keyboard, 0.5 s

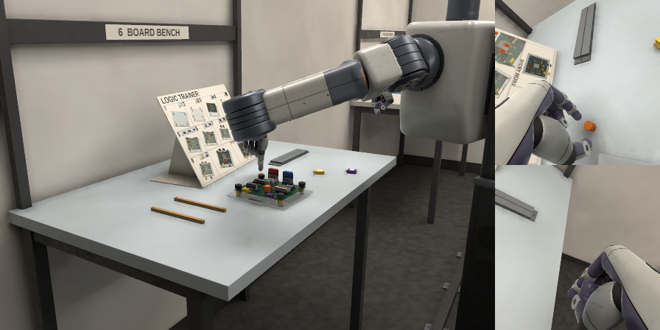R 479 269 1667, 0 100 0, -64 0 77, 0, tips 21 44 80, 17 48 125, 6 44 74, -10 40 66, -23 39 60. L 40 382 1384, 1 100 -1, -5 -1 -100, 16, tips 15 -25 124, 15 -70 126, 7 -44 74, -10 -40 66, -21 -39 59. Base. Camera 433, 0 27 96, 100 0 0

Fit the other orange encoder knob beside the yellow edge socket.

L> f29 w11 q1
